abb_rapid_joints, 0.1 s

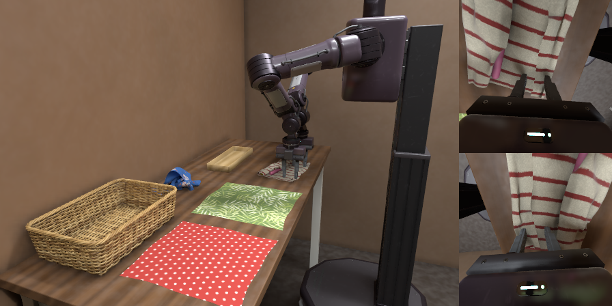R joints 78 22 -120 111 -60 -22 86, 304 -70 14, 0 0 -100, 100 0 0, 37. L joints 78 24 -121 111 -60 -22 83, 310 82 14, 0 0 -100, -100 0 0, 37. Torso joints 778. Base. Camera 28 1334 489, 38 -88 -29, -92 -39 -3
T_ROB_R: MoveAbsJ [78.0,22.3,-120.2,110.6,-60.5,-22.1,85.6], vmax, fine, tool0;
T_ROB_R: g_MoveTo 37.4;
T_ROB_L: MoveAbsJ [78.5,24.4,-120.7,110.9,-59.6,-22.1,83.4], vmax, fine, tool0;
T_ROB_L: g_MoveTo 36.6;
Set_torso [778.0];
Set_base [0.0,0.0,0.0];

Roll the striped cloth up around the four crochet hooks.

T_ROB_R: MoveAbsJ [77.9,22.3,-120.2,110.6,-60.4,-22.1,85.6], vmax, fine, tool0;
T_ROB_R: g_MoveTo 32.4;
T_ROB_L: MoveAbsJ [78.4,24.4,-120.7,110.8,-59.5,-22.0,83.4], vmax, fine, tool0;
T_ROB_L: g_MoveTo 31.6;
Set_base [-0.1,0.1,0.0];
